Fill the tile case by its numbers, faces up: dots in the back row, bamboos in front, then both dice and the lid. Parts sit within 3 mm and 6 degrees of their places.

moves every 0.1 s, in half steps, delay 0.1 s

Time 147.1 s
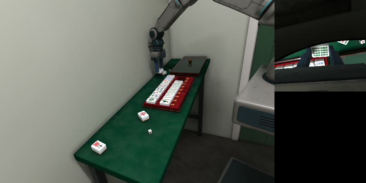C527 R526589500499600498563502578045e575482444

R544490451493568496500e508454473
R551498442491582495500
R557500438492588493500
R557502436492588491500
R557508436492588491500
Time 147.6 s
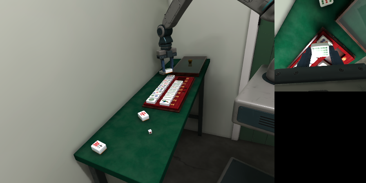C527 R539588485501600492599500516045e576469435

R556512440492586491500
R547516448493574489500
R538516457495560490500
R523514472495538494500
R515510486497520497500
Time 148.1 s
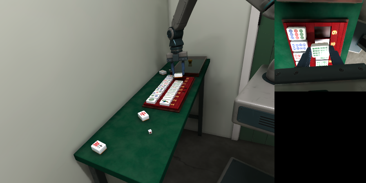C527 R550591472502599485590492457045e575465430

hold
hold
hold
hold
R500510500
R500518500
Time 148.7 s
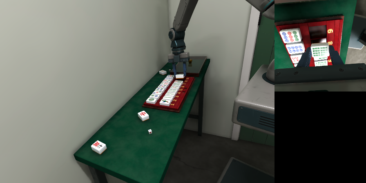C527 R551592472502599484588491454045e575466431

R499518502
R499514502
R499508502
R499506504502500501500
R499506504506500502500
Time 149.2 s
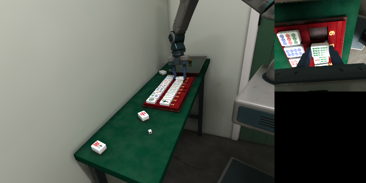C527 R551596472502599484588491454045e574468432

R500510500510500501500
R499512498518500503500
R499514496524500505500
R501508496518500503500
R501502498
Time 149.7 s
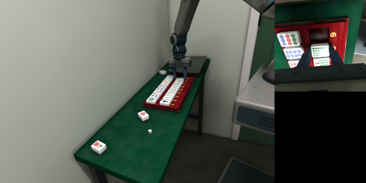C527 R551599472499600499588500453045e573466429

hold
hold
R500500500500500500511
hold
hold
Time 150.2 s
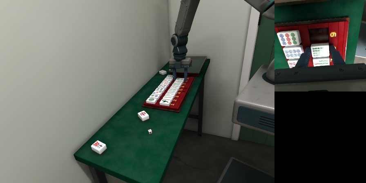C527 R551599472500600500589500453056e572466428

hold
R500494500
R500480500
R499466502
R497456510499504502500
R491462531496510505500
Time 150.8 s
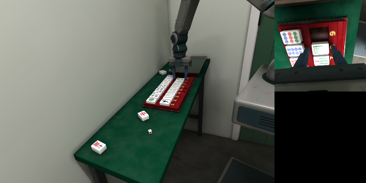C527 R551594472500600500588500453056e574462426

R479476561495520509500
R469492589490530514500
R459498613487538517500
R457502627484542518500
R454508630482544518500
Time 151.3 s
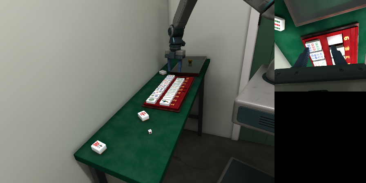C527 R544590493488599493574504433056e577474440

R455512620483542516500
R462514603483534514500
R473512573488524511500
R485512543494516506500
R492506519
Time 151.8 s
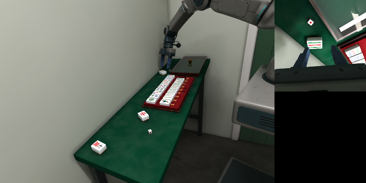C527 R535593519474595485550500413056e579498454

R496502505499502502500
R499500502
hold
hold
R496510499
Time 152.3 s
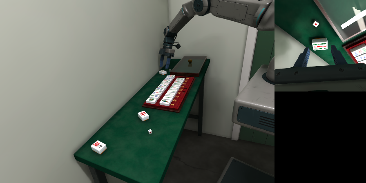C527 R534593520472595484548500412056e579500455

R494518498
R492522498
R495520496
R495522496
R493522496
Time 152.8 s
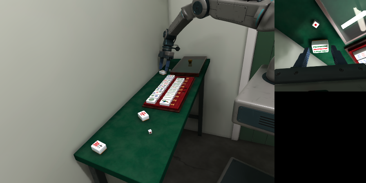C527 R532598520472595484548500413056e578503455

R494516498
R498506499500500500484
hold
R502500501500500500492
hold
hold
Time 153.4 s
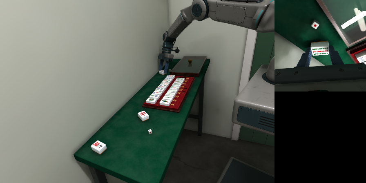C527 R532601519472595484548500413045e578505456

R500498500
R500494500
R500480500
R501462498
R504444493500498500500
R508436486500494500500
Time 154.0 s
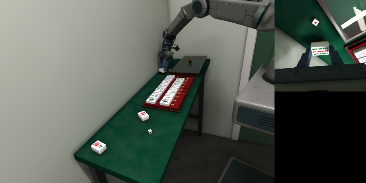C527 R532593519473595484549500413045e578499454

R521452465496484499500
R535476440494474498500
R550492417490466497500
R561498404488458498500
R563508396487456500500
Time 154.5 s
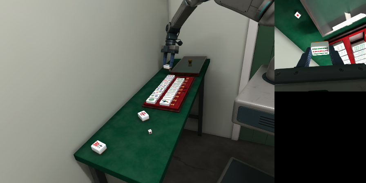C527 R542587502479594473569495428046e582483449

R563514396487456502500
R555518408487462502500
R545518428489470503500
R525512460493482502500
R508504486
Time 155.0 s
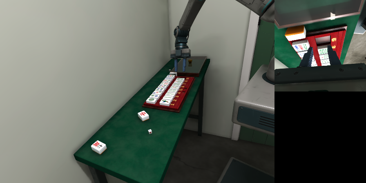C527 R555590482486591460587492452037e587475446

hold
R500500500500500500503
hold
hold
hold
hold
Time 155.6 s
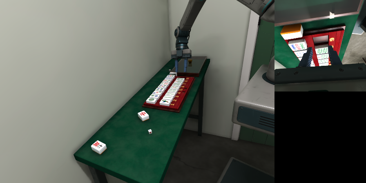C527 R555590482486590460587492452040e587475446

hold
R499500502504500499518
R496500507512500495500
R491500516529498486500
R486500525548496479500
R482500532566496470500
R481500540578496463500
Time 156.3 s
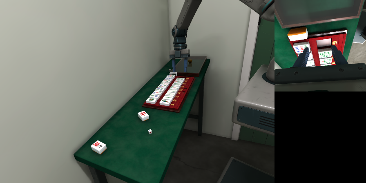C527 R553591486497599484587495452058e576469435

R476498543583494462500e379508384
R475498542580494464500e370540377
R478500539573496468500e364578371
R479498533563496471500e369608368
R485496523546496480500
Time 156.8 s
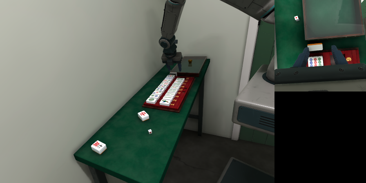C527 R548591496527583549588499453058e543482404

R492494512526498489500
R500498506512500495500
hold
hold
hold
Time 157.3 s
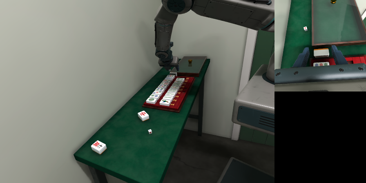C527 R546590499532571563589500454058e536490396

R502502501
R502506501501500498500
R502510501
R500512500
R500518500500498500500
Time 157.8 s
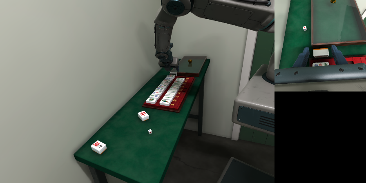C527 R546592499533571563589500454058e536492396

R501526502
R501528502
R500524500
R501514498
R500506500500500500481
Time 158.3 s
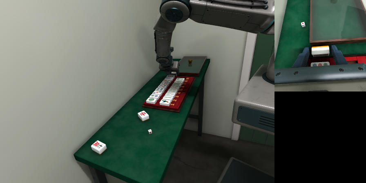C527 R547598499532571563589500455058e534497397

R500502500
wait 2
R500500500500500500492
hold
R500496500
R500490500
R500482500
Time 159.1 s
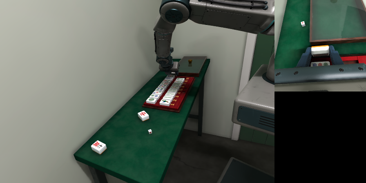C527 R546598499532571563589500455045e534497396

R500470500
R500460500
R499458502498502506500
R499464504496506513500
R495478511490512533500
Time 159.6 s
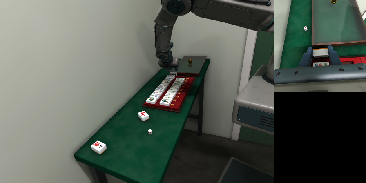C527 R546589499531572562589502454037e538487397

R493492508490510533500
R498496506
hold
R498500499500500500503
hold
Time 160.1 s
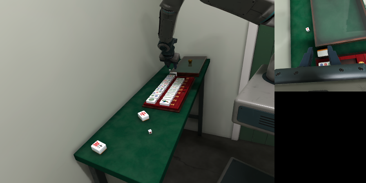C527 R545587500522579557585514449037e544480403

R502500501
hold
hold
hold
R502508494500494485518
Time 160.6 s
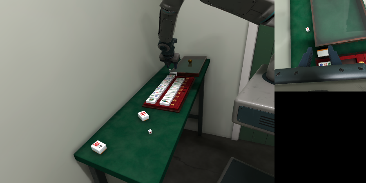C527 R545587500522579557585514449040e544480403

R502516488502490473500
R499524489501490475500
R502528494500494485500
R504532499500498494500
R501534498
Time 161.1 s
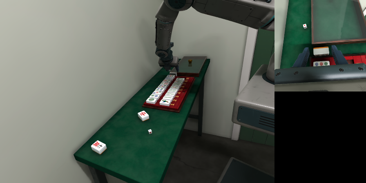C527 R546594498531574559589500455058e538490399

R498532499
R500528500
R500518500
R500508500
R500502500
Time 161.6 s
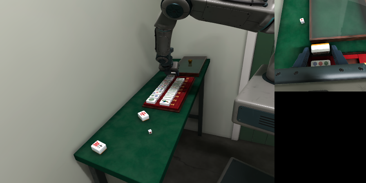C527 R546599498531574559589500454058e536495400

hold
R500500500500500500480
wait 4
R500500500500500500490
hold
hold
R500498500
R498496499
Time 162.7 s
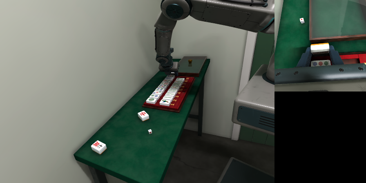C527 R546600498531574559589500454045e536495400

R499490498
R499482498
R500466500
R500454500
R499452502498502506500
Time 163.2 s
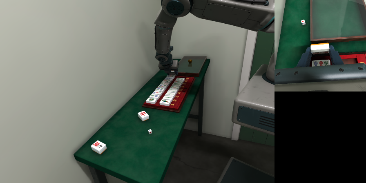C527 R545594498531574559589500455045e538489399

R499460504496506513500
R495476511489512534500
R488488517484520554500
R485496521478526566500
R481498521473528569500e625434618
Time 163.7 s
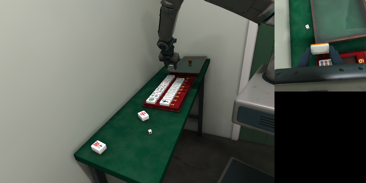C527 R544587500514586550580520444045e554472414

R481498521471530568500e634454616
R481500521467530567500e638478615
R482502524464530564500e638500609
R480504525457530566500e633524605
R475514526444534573500e634558610
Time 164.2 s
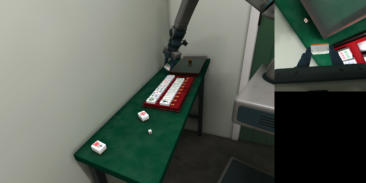C527 R539588506470592525542536417045e587468442

R475518528437536575500
R479520529440530565500
R483516522451522550500
R488514511470512531500
R494516505485506514500
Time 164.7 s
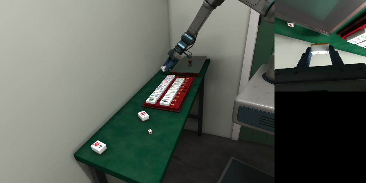C527 R533592512428569499505503400045e608488461

R499522502
R498526499
R500526500499500502500
R501524498
R500518500
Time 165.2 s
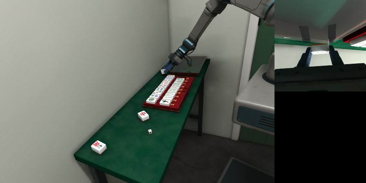C527 R533598513425566497503499400045e609495463

R500514500
R500510500
hold
hold
hold
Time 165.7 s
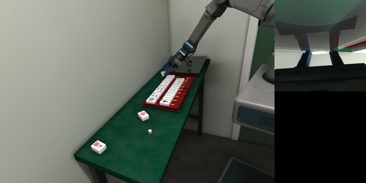C527 R533601513425566497503499400045e609496464

R500500500500500500511
hold
hold
hold
R500496500
R499484498
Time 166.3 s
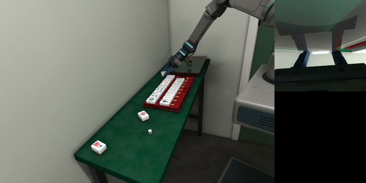C527 R533601513425566497503499400056e609496464

R499468498501500498500
R500456500500500494500
R502458499500500481500
R504476499501500463500
R506492500503500449500
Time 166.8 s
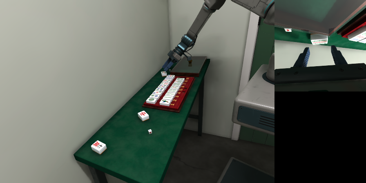C527 R534592512435576497503499400056e601485458

R506502500504500440500
R508504502504500447500
R504504501503500463500
R504504501502500480500
R502502501500500492500
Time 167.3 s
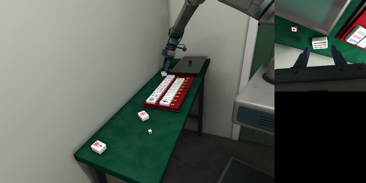C527 R535593512468595499504500400056e580483448

hold
hold
hold
R498512499
R496522501
R494524500
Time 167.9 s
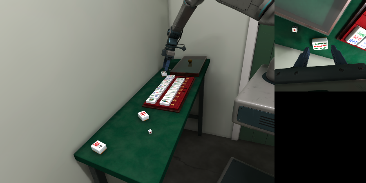C527 R535594512469595499504500400056e579485448

R494520500
R494520500
R492522500
R494516498
R498506499500498500484
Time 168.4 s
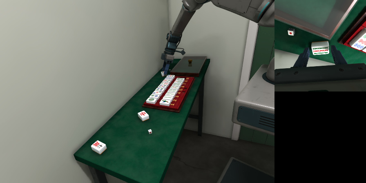C527 R533600512469595499504500400056e577489449

R500500500
R500500500500500500500
hold
R500500500500500500491
R500498500
R500494500
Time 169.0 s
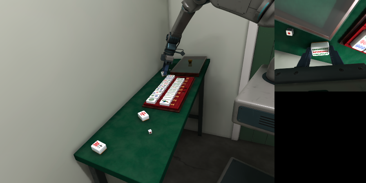C527 R533601512469595498504500400045e577489450

R500480500
R500464500
R504446495500496500500
R510438488499490498500
R521452471497474495500
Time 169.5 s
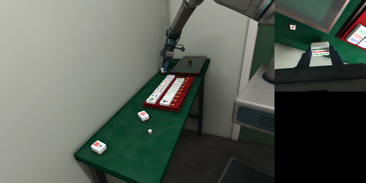C527 R534590511469595497508500400045e578482446

R534476452494456494500
R548494433491436495500
R557500421488424498500
R562506414487420502500
R562512414484422505500
